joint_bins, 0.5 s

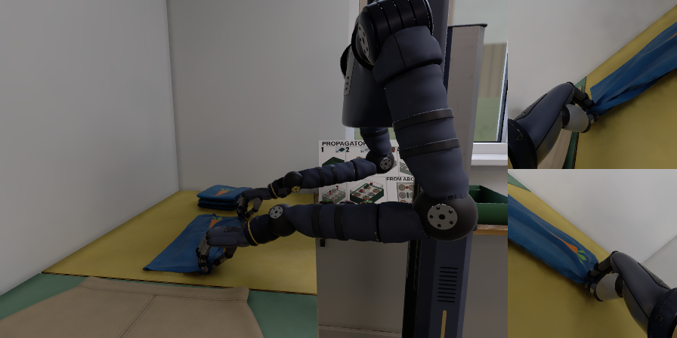R joints -19 12 -13 103 -28 -22 39, 457 -193 820, 45 1 -89, 89 1 45, 0, tips 16 41 124, 24 54 126, 4 51 125, -13 47 122, -28 49 110. L joints -18 14 -20 103 -41 -28 55, 454 171 820, 45 0 -89, -89 -1 -45, 0, tips 16 -43 122, 19 -57 125, 4 -55 124, -12 -51 121, -28 -53 109. Torso joints 826. Base. Camera 203 848 1183, 19 -97 -17, -98 -19 -2

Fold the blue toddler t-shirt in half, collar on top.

123 126 130 130 124 131 128 0 128 128 128 128 128 128 128 128 128 128 128 128 128 128 128 124 128 129 130 126 129 129 0 128 128 128 128 128 128 128 128 128 128 128 128 128 128 128 128 128 128 128
